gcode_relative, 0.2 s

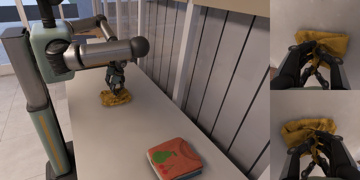R 373 -57 82, -16 8 -98, -99 0 16, 5, tips 0 -9 142, 23 8 145, 0 14 147, -23 7 145. L 373 51 83, -17 -8 -98, 99 -1 -17, 5, tips 0 9 142, 23 -5 144, 0 -13 147, -23 -8 145. Base. Camera 81 -1010 754, 35 76 -55, 91 -41 1

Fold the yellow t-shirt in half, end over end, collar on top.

T1 G91 G1 X-2.3 Y-0.1 Z-2.3 A0.0 B0.0 C0.0 S0.0
T2 G91 G1 X-1.6 Y0.5 Z-2.6 A0.0 B0.0 C0.0 S0.0
